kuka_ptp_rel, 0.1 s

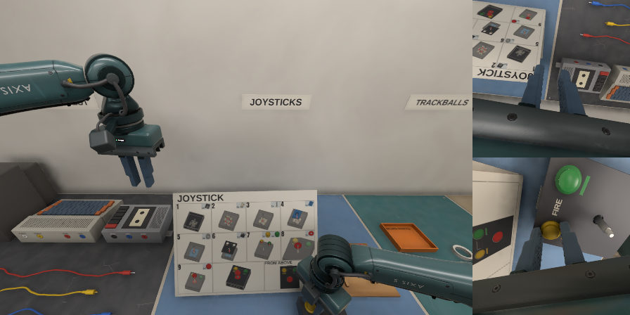R joints 54 52 -86 119 -120 79 128, 339 -195 60, -1 1 -100, -87 -50 1, 25. L joints 120 45 -105 102 -68 93 -130, 442 203 380, 0 1 -100, 9 100 1, 21. Torso joints 499. Base. Camera 120 0 629, 86 0 -51, 0 -100 0

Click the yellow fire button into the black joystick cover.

R: GRIP(30.6)
L: PTP_REL {A1 -0.01, A2 0.04, A3 0.00, A4 -0.02, A5 -0.01, A6 0.00, A7 -0.05}
